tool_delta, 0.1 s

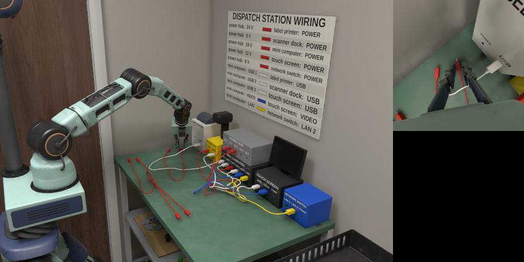R -72 705 1651, -3 91 41, 100 0 8, 21. Base. Camera 730, 0 35 94, 100 -1 0

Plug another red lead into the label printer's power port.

R499500503500500500500
